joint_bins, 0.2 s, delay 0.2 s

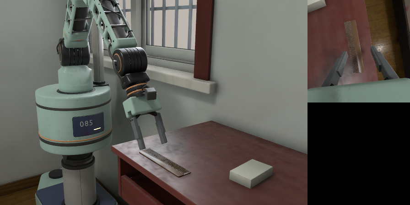R joints 12 45 8 89 -4 17 -4, 748 -78 47, 49 0 -87, 0 -100 0, 58. Torso joints 55. Camera 1332 -500 350, -78 57 -26, 58 81 1

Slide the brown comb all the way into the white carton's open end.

127 129 128 127 128 128 128 185 128
